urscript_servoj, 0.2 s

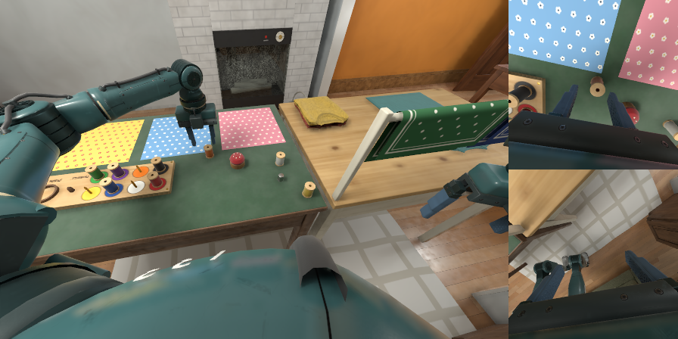R joints -28 119 22 121 109 -70 40, 369 -326 916, 0 0 -100, 0 -100 0, 110. L joints 78 49 -77 82 82 -93 57, 526 308 851, -1 0 -100, 42 -91 -1, 54. Torso joints 315. Base. Head 15 48. Camera 105 20 1241, 65 17 -74, 26 -97 0
servoj([-0.4852, 2.0825, 0.3873, 2.1120, 1.8947, -1.2204, 0.7030]) # right
rq_move(0) # right
servoj([1.3617, 0.8592, -1.3517, 1.4387, 1.4324, -1.6209, 0.9970]) # left
rq_move(131) # left
set_torso([0.315])
set_base([0.000, 0.000, 0.0000])
set_head([0.2611, 0.8385])

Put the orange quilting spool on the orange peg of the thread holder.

servoj([-0.4842, 2.0821, 0.3876, 2.1120, 1.8955, -1.2211, 0.7026]) # right
servoj([1.3243, 0.8352, -1.3664, 1.4178, 1.4029, -1.5686, 1.0018]) # left
rq_move(140) # left
